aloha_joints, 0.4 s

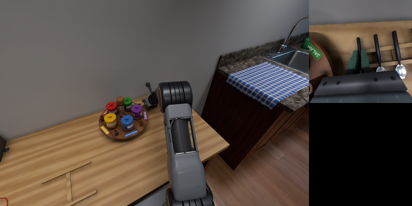R joints 20 47 87 67 21 -89, 671 -155 29, 65 12 -75, 18 -98 0, 8. Torso joints 475. Base. Camera 15 128 660, 67 -34 -66, -46 -89 0
[0.349, 0.817, 1.520, 1.167, 0.375, -1.552, 0.09, 0.475, 0.000, 0.000, 0.000]

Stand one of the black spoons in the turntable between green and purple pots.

[0.329, 0.737, 1.502, 0.704, 0.396, -1.005, 0.00, 0.475, 0.000, 0.000, 0.000]
